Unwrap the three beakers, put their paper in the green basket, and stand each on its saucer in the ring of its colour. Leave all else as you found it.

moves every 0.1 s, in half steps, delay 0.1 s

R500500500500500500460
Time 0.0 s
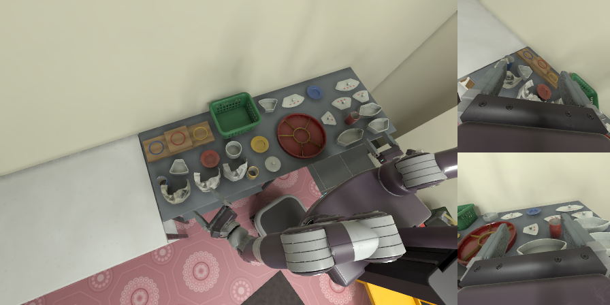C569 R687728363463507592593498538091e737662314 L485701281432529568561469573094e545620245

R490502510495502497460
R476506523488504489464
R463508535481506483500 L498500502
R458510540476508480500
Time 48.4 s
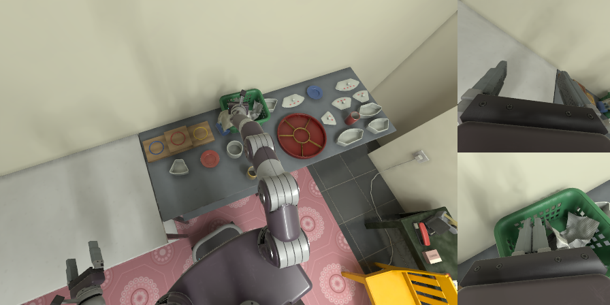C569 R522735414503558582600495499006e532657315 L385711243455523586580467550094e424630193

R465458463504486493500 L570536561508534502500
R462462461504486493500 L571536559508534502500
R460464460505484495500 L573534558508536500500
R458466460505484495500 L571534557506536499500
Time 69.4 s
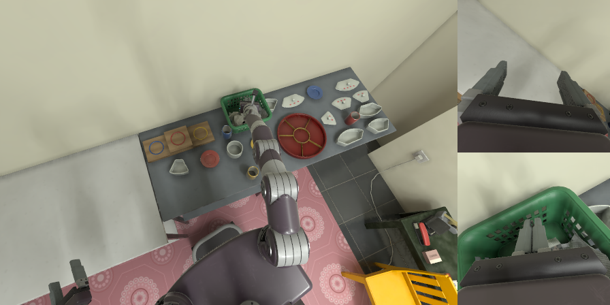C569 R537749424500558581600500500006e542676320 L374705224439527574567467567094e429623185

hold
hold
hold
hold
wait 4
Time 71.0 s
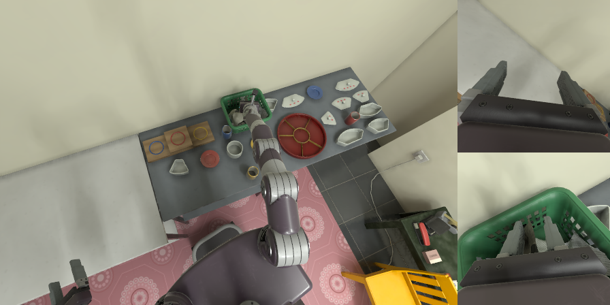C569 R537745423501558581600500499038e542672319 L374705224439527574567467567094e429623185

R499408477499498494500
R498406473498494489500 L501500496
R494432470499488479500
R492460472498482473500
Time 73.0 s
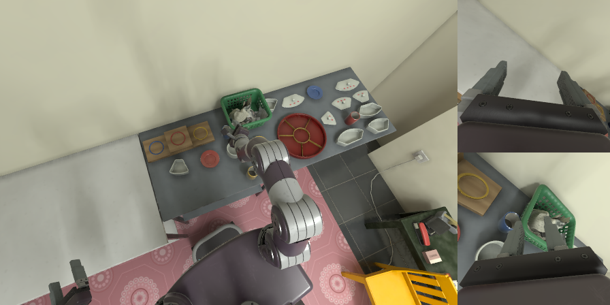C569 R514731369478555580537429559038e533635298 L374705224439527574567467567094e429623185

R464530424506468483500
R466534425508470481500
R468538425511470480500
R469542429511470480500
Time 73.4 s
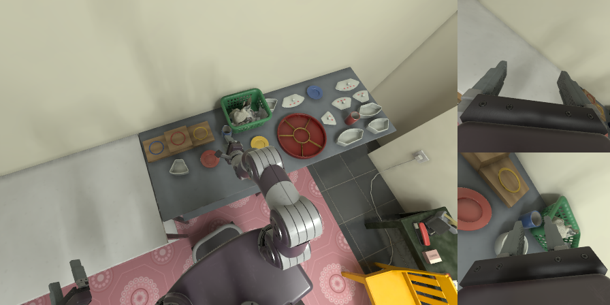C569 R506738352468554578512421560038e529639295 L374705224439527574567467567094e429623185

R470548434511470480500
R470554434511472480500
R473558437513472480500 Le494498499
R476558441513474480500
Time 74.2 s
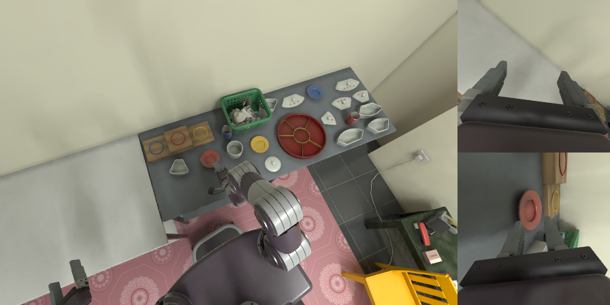C569 R496759330456553572472415545038e520659291 L374705224439527574567467567094e429623185

R502498500500500500500
R502498500
hold
R502506502500500500490
R499524514
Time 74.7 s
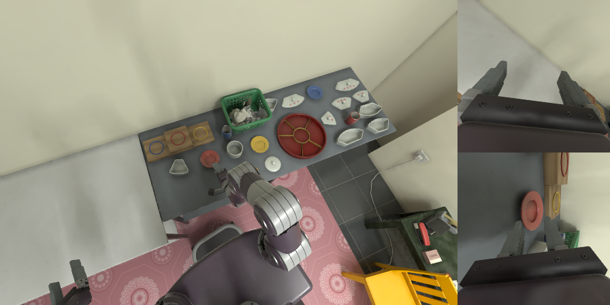C569 R496759330456553572472415545038e520660291 L374705224439527574567467567094e429623185

R497540524500498502500
R494538527
R492528527
R491512523
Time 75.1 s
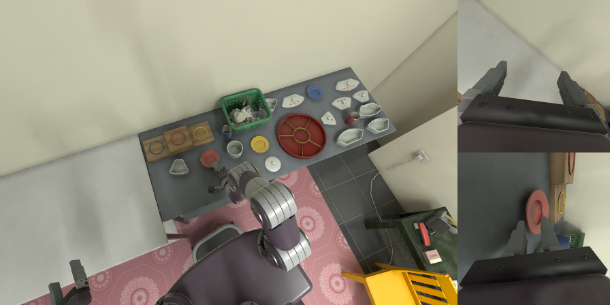C569 R494767335455553572472415545028e520668294 L374705224439527574567467567094e429623185

R492502517
R493498513
R499498504
hold
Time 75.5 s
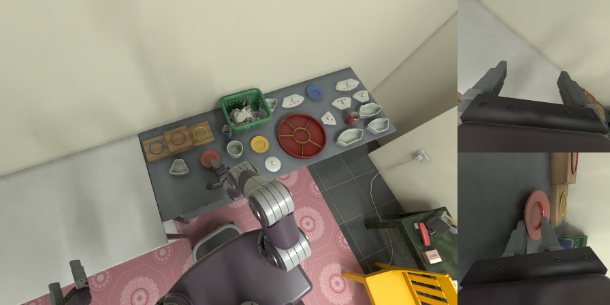C569 R492767338455553572472415545028e520668294 L374705224439527574567467567094e429623185

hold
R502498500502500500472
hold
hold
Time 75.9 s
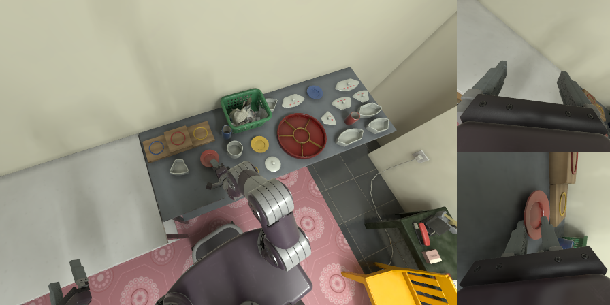C569 R492768339455553572472415545006e520668294 L374705224439527574567467567094e429623185

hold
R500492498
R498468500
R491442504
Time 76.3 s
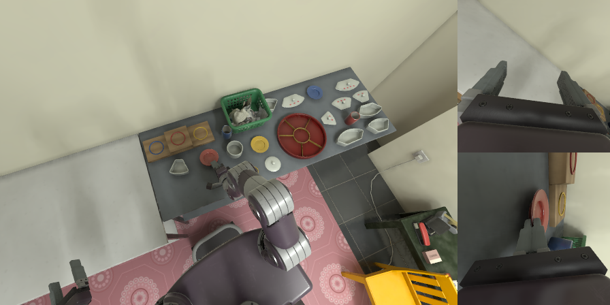C569 R492765339455553572472415545004e520665294 L374705224439527574567467567094e429623185

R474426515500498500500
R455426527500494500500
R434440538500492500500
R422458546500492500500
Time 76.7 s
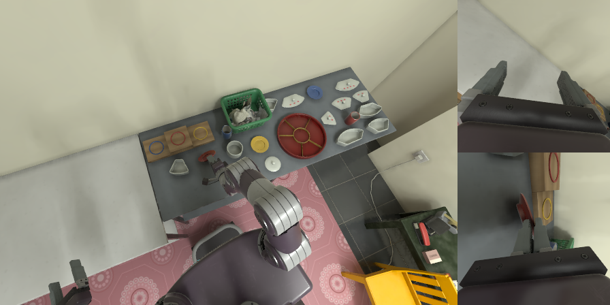C569 R485752343454553571471415544008e517652293 L374705224439527574567467567094e429623185

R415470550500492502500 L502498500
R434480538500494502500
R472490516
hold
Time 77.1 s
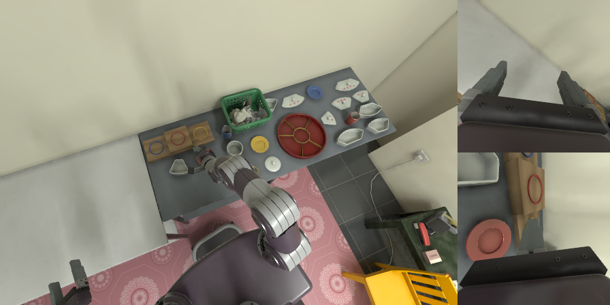C569 R469746352450553569469415543000e512651294 L374705224439527574567467567094e429623185

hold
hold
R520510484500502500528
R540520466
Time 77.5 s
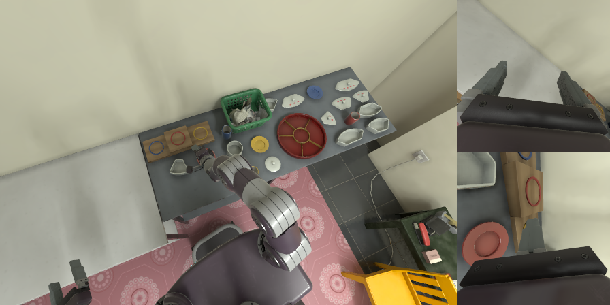C569 R470746351450553569469415543000e513651293 L374705224439527574567467567094e429623185

R555528455500504500500
R563530449
R565532447500504500500
R565532447500506500500
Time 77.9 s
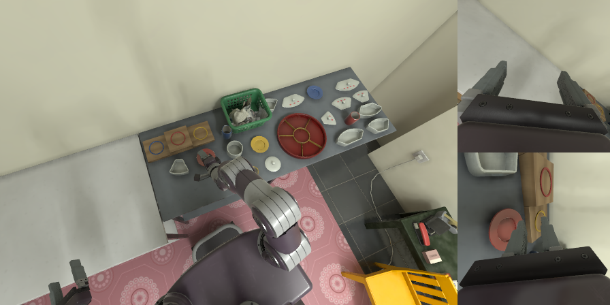C569 R482753341452553570470415544028e516654292 L374705224439527574567467567094e429623185

R553528457
R543522465502504500500
R525512481
hold
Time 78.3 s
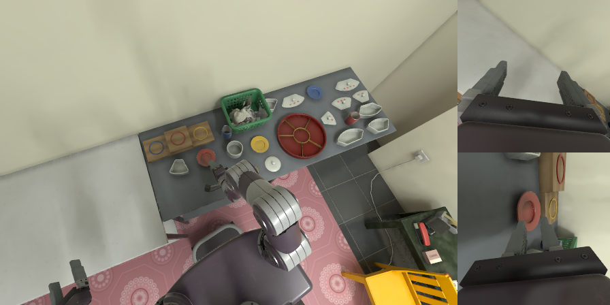C569 R492758332454553572472415545028e519659292 L374705224439527574567467567094e429623185

R502500498
hold
R500502500
R495520511
R489538520
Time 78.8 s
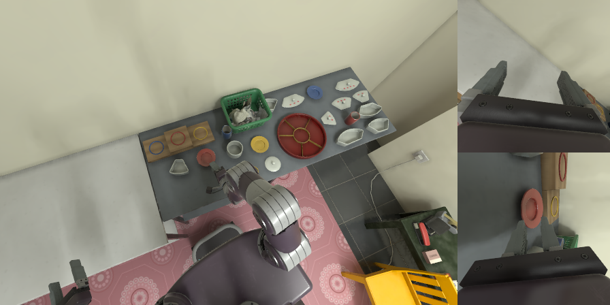C569 R492759333454553572472415544028e518661292 L374705224439527574567467567094e429623185

R486540524498498500500
R486530526
R488516524
R490504518
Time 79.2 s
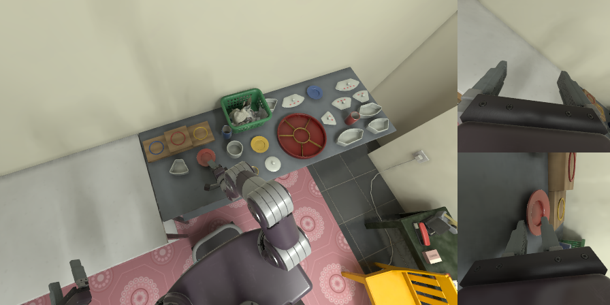C569 R489767338454553571471415545028e518668294 L374705224439527574567467567094e429623185

R493498511
hold
hold
hold
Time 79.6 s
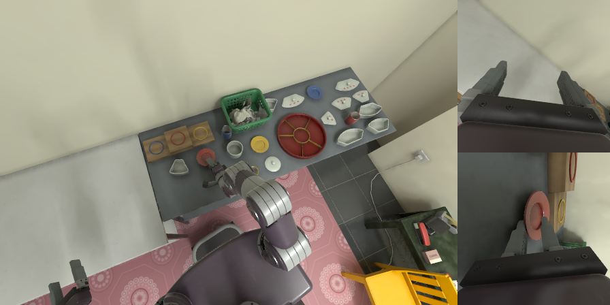C569 R487768340454553571471415545028e517668294 L374705224439527574567467567094e429623185

R502498500500500500472
hold
hold
R502500498
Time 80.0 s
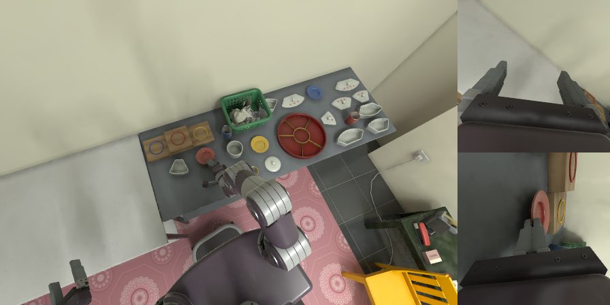C569 R487767340454553571471415545004e517668294 L374705224439527574567467567094e429623185

R501486496
R499462496
R488438497
R473422494
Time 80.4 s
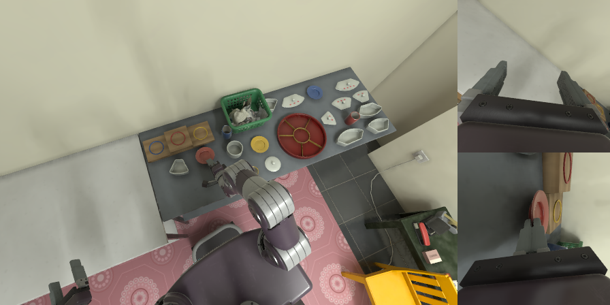C569 R486760340454554571471416545004e517660293 L374705224439527574567467567094e429623185

R454426506502496500500
R436442529502494500500
R426460547502492502500
R426470555500492502500
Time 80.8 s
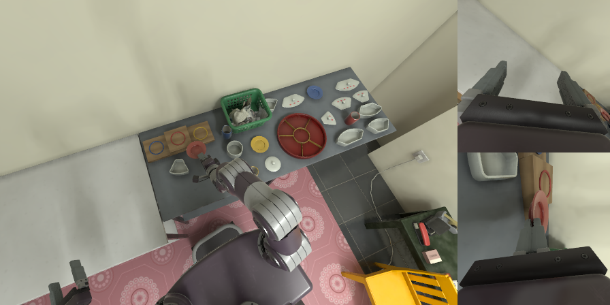C569 R473748345451553569469415543004e512650291 L374705224439527574567467567094e429623185

R427476559500492500500
R428478557500492500500
R433480552502492502500
R445482543502494502500
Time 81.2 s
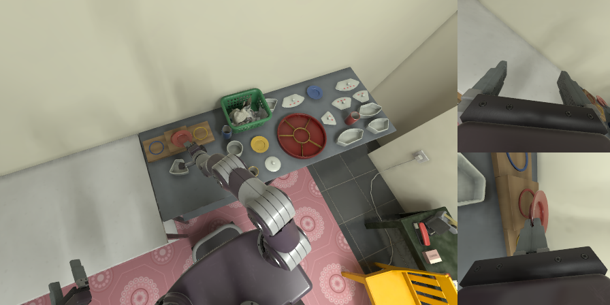C569 R457744358447553566467415542004e508652295 L374705224439527574567467567094e429623185

R465486529500496500500
R487492511
hold
hold
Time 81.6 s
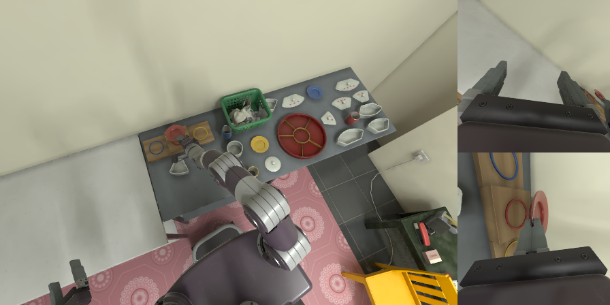C569 R452743362446554565466416541004e506653296 L374705224439527574567467567094e429623185

hold
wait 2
R504498501
hold
hold
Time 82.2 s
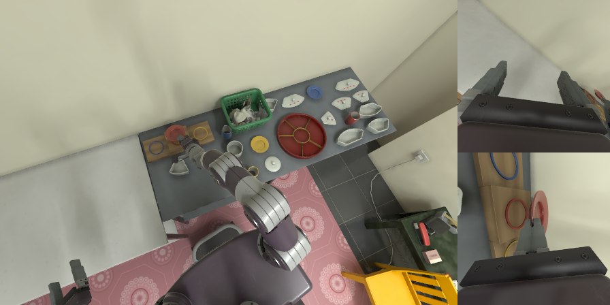C569 R452743362446553565466416541004e507653296 L374705224439527574567467567094e429623185

hold
R502520500502500502500
R501540504
R501548504
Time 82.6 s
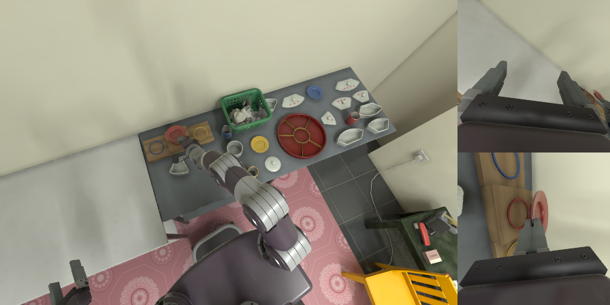C569 R452747362446553566467415541004e506658297 L374705224439527574567467567094e429623185

R503544503502498500500
R504534501
R502522498
R502508498
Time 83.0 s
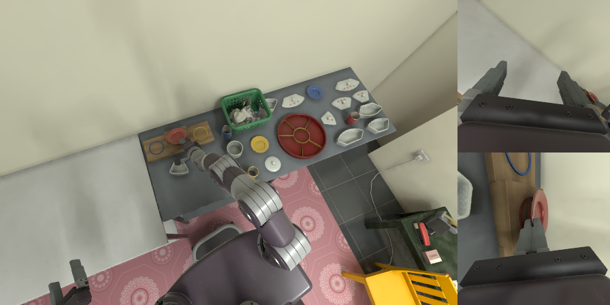C569 R452756363445552565466415540004e506666298 L374705224439527574567467567094e429623185

hold
hold
R502500498500500500524
hold
hold
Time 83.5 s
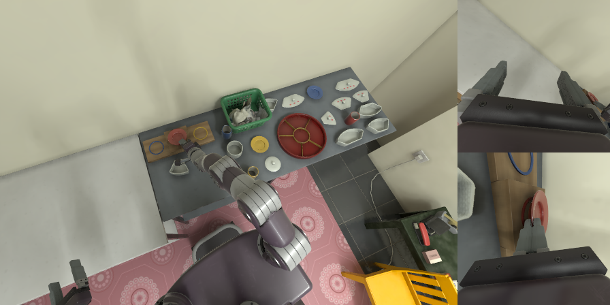C569 R452756363446552565466415540027e506666298 L374705224439527574567467567094e429623185

hold
R505496497
R514486485
R527476471498500500500
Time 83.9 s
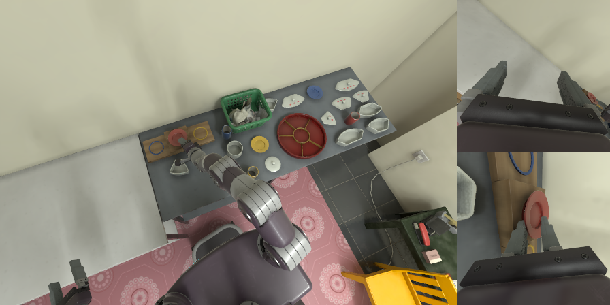C569 R453755362445552565466415540028e506664297 L374705224439527574567467567094e429623185

R545466465498496500500
R562464461498492500500
R579470458498488500500
R592480457498482498500
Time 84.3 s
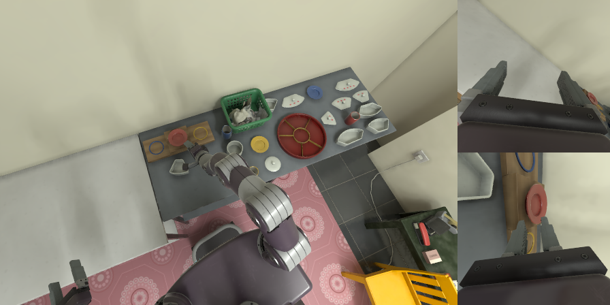C569 R466748353442554562463416539028e514652297 L374705224439527574567467567094e429623185

R596488456498480498500
R596492454498482500500
R597494452498482500500
R599494453498480498500
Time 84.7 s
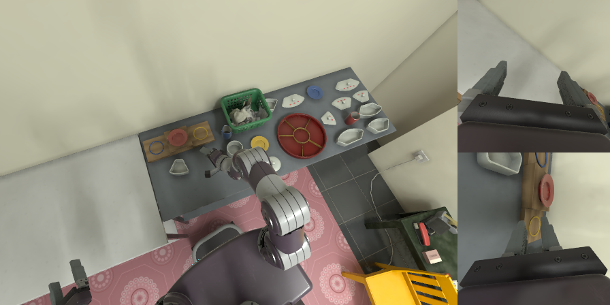C569 R487746343435555552457417535028e529646299 L374705224439527575567467567094e429623185

R598494455498480498500
R599494453498480498500
R599494453498480500500
R597494452498482500500e596490491
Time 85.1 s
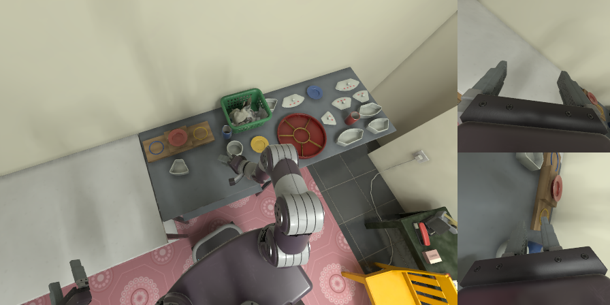C569 R508744333429556542452417528028e550643301 L374705224439527575567467567094e429623185

R583494457498484498500
R567496466498486498500
R537498482
R513500495
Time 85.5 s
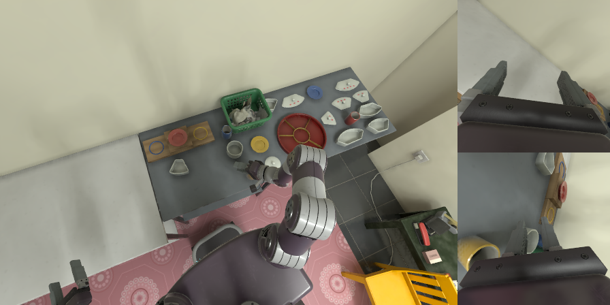C569 R522743326426557535449418524028e563641299 L374704224439527574567467567094e429623185

hold
hold
hold
R500498498
B500497500
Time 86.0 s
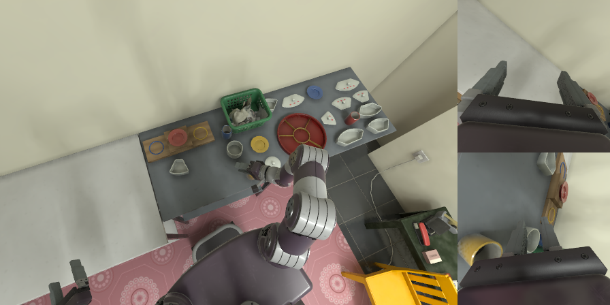C569 R522743326426557535448418525028e564641299 L374705224439527574567467567094e429623185

B501488500
B502474500
B502461500
B502452500
